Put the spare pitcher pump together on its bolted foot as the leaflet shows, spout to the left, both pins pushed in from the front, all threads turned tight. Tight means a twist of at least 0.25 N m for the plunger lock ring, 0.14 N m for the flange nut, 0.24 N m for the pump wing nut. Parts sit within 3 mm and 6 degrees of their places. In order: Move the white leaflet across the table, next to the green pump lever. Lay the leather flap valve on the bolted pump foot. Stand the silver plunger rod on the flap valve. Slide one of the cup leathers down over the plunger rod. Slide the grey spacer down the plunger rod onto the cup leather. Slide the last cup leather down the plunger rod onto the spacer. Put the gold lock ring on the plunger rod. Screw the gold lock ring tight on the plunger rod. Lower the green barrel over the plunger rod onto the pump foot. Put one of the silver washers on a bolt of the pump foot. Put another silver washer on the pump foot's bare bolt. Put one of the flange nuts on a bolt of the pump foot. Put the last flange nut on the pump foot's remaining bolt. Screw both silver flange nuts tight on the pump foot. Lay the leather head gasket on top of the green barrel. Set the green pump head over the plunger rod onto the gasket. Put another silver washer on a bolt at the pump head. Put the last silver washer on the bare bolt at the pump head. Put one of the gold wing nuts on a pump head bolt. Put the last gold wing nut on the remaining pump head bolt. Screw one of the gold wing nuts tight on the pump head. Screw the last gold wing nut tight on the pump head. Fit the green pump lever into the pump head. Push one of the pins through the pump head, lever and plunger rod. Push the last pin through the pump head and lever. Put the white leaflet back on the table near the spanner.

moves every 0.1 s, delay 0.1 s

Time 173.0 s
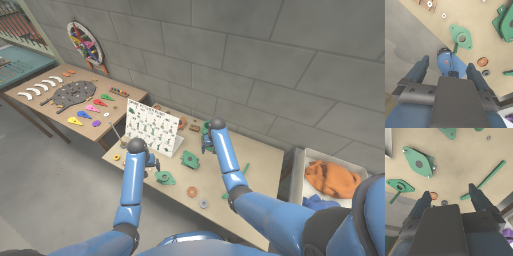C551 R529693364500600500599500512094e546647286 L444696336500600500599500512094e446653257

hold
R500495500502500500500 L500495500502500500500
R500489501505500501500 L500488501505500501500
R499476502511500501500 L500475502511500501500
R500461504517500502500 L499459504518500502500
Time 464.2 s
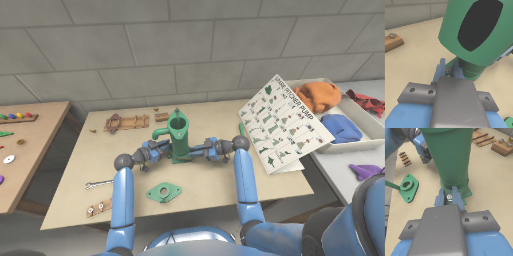C551 R499662343412547498498500600019e553654266 L474662357559535573578499437019e447656236

R500500499500479499500 L498499500501479500500
R500500499500489500500 L499499500501489500500
R500500499500498500500 L500500500500498500495
R500500501500508499496 L500501500500507500500
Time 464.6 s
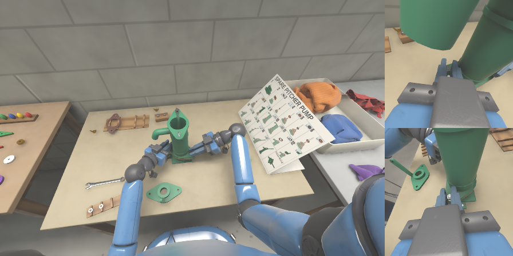C551 R499662343414547481479500598014e553652276 L474661357544534583588500453013e447655229

R500500502500517499500 L501502500500516500500
R500500503500526500496 L502502500499526500500
R500501504500533500500 L503502499500534500497
R500501504500536500500 L503502499500537500497
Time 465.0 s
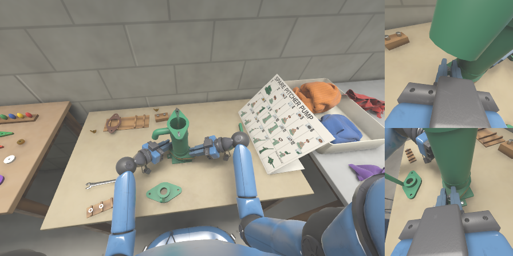C551 R499662344413547514516500599012e553655258 L474661357572534561565499424012e445655243

R500501504500537500500 L502502499500537501497
R501501504499537500500 L502502498500536501497
R502502503499535500510 L501502498500535500507
R501501502500528500507 L500501498500529500500
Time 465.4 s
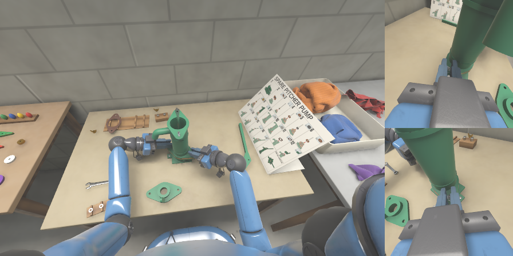C551 R500662345435548559567500574012e557655236 L475661356593533513514500401012e439649271

R501501501500519501500 L500501499500520500500
R501500501500510501500 L500501500500510500500
R499499500500501500500
R499500499500492500500 L500499500501493501500
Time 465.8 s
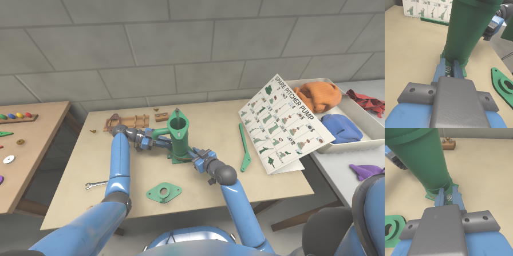C551 R500662345446547570579500561019e560654232 L475662355594533495495500400019e437644280

R499501498500484500500 L500499501500483501500
R498500498500474500500 L500500502500474500500
R497500498499466500500 L500500502500467500500
R498499498500463500500 L500500502500463500500
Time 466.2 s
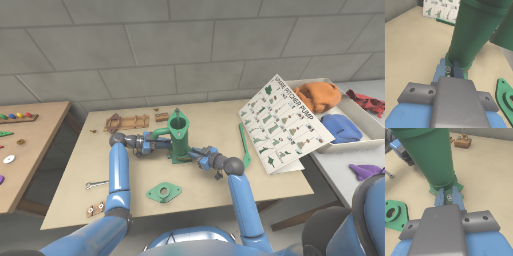C551 R499662345428548551558500582019e557655237 L475662356591534523525500403019e439649268

R499499497500463500500 L499500503500463500500
R500499497500463500500 L499500502500463499500
R500499497500464500495 L498500502500464499495
R500500497499471500500 L498499501501471500500
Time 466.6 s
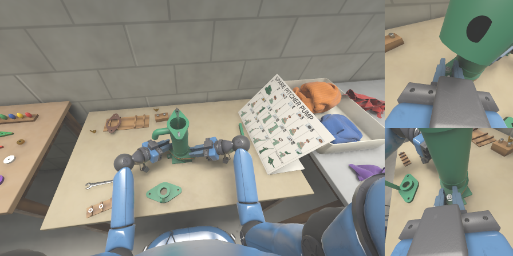C551 R499662343412547505505499600019e553655260 L474662357564535568573499432019e446655241

R500500498499479499500 L498499500501479500500
R500500499500489499500 L499500500501489500500
R500500500500498500500 L500500500500498500495
R500500501500507500495 L501500500500507500500
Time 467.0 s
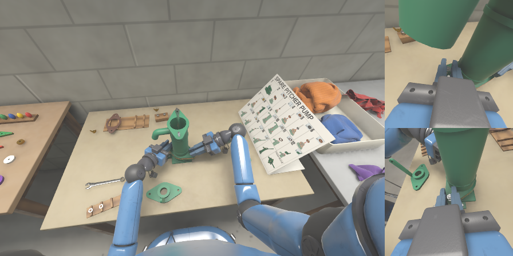C551 R499662343414547482479500598014e553652275 L474662357545534583588500453013e447655230

R499500502500516500500 L501501500500516500500
R499501503500527500500 L502501499500526500500
R499501504500534500500 L502501499500534500497
R500501504500537499497 L502501499500537500497
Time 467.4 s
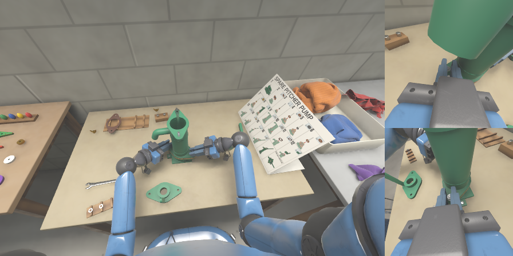C551 R499662344413547514516500599012e553655258 L474662357572534561564500424012e445655244

R500501504500537499497 L502501499500536500497
R501502504499537500505 L502501498500536500497
R501501503499535501510 L501501498500535501507
R501501502500528501507 L500500498500528500500
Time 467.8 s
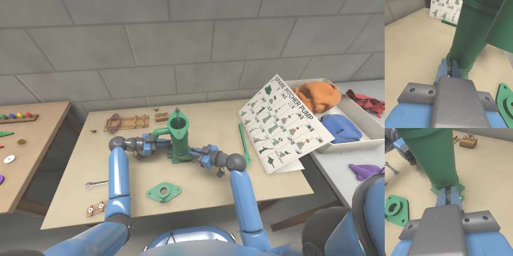C551 R499662345431548554562500579012e555655240 L475662356592533519520500402012e440651264

R501500501500520500500 L500500499500520500500
R500500500500510500500 L500500500500510501500
hold
L500499499501500500500
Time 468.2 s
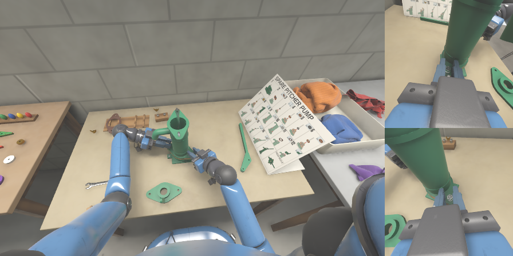C551 R500662345447548570580500561019e561654232 L475662355594534495495500400019e437644280

hold
hold
L500500501
hold
hold
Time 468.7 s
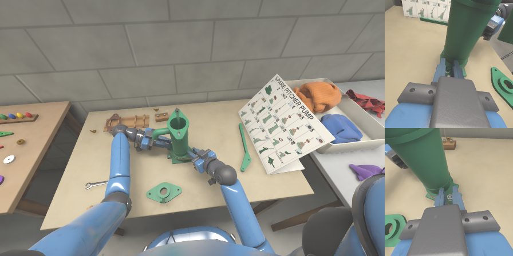C551 R500662345446547570579500561019e561654232 L475662355594534495495500400019e437644280

hold
R500500500500493500500 L500500500500492500500
R499500500500484500500 L500500501499483500500
R498500499500474500500 L500501502499474500500
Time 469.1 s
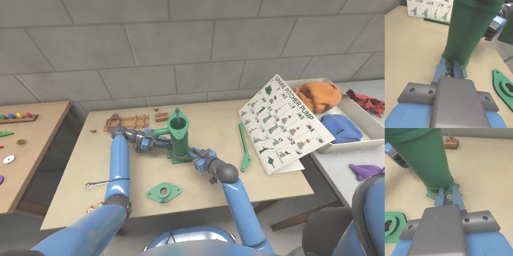C551 R500662345441548565574500567019e560654232 L475662355594534503504500400019e437645277

R498500497500466500500 L500500503500467500500
R498499497500463501500 L500500502500464500500
R499499497500463501500 L499500502500463500500
R500499497500463500500 L499500502500463500500
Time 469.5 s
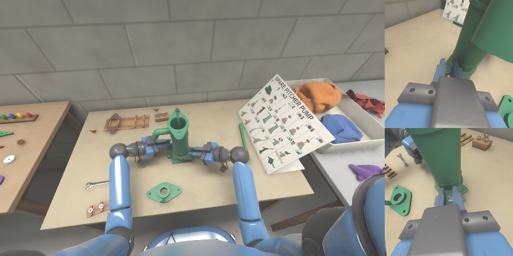C551 R499662344416547529533500595019e554656247 L475662356581535548551499414019e443654254

R500499497499464499495 L498500502500464500495
R500500498499471499500 L498499501501471500500
R500500499499479500500 L498499500501479500500
R500500499500489500500 L499500500501489499500
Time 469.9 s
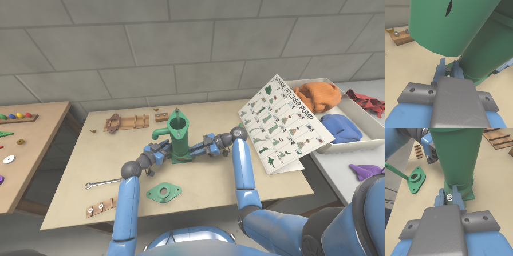C551 R499662343413546483481500598015e553652274 L474662357546535582587500451014e447655230

R500500500500498499495 L500500500501498500495
R500500501500508499500 L501501500500507500500
R500500502500517499496 L501501500499516500500
R500500503500526500500 L502502500499526500500
